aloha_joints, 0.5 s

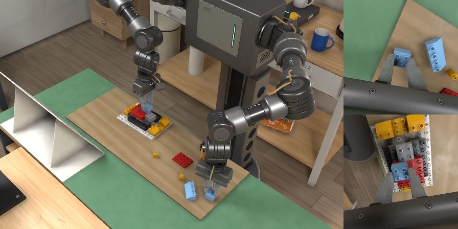R joints 110 7 -117 111 -61 11 -83, 454 -68 96, 0 0 -100, 100 9 0, 29. L joints 99 40 -117 85 -69 9 -30, 567 370 43, 0 0 -100, 26 -97 0, 25. Torso joints 744. Base. Camera 1321 879 1172, -55 -51 -66, -70 71 3
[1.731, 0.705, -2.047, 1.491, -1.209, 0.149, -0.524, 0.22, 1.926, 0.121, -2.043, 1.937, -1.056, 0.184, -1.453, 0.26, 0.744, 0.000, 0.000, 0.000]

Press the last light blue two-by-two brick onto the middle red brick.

[1.852, 0.616, -2.058, 1.646, -1.231, 0.204, -0.325, 0.00, 2.041, 0.282, -2.050, 1.935, -1.094, 0.306, -1.614, 0.62, 0.743, 0.000, 0.000, 0.000]
